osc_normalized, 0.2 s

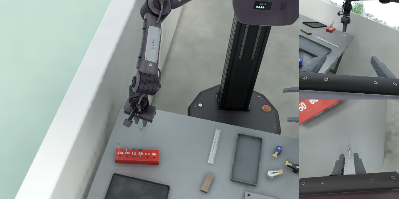R 509 -476 49, -17 2 -99, -32 -95 3, 22. L 438 79 111, 4 -99 -11, -97 -6 25, 110. Camera 1531 -391 1437, -63 -3 -77, -6 100 1

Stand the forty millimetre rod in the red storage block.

[-0.007, -0.003, -0.058, 0.058, 0.038, 0.018, 0.61, 0.002, -0.001, -0.001, 0.000, 0.000, 0.000, -1.00]
